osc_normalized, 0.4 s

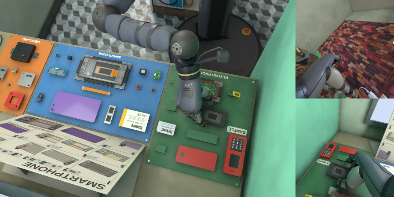R 583 -168 29, 18 41 -89, 92 -40 0, 35, tips 15 13 124, 15 81 126, 6 43 74, -10 40 66, -21 39 60. L 537 280 286, 89 -45 5, -41 -84 -36, 96, tips 15 12 123, 21 -106 124, 4 -106 125, -13 -107 122, -28 -104 102. Camera 822 -257 804, -36 -10 -93, 5 99 -13

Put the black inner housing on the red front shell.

[-0.003, 0.001, -0.063, 0.000, 0.000, 0.000, 0.26, 0.000, 0.000, 0.000, 0.000, 0.000, 0.000, 0.000, 0.000, 0.000, 0.000, 0.000, 0.000, 0.000, 0.000, 0.000, 0.000, 0.000, 0.000, 0.000, 0.000, 0.000, -1.00, 0.000, 0.000, 0.000, 0.000, 0.000, 0.000, 0.000, 0.000, 0.000, 0.000, 0.000, 0.000, 0.000, 0.000, 0.000]
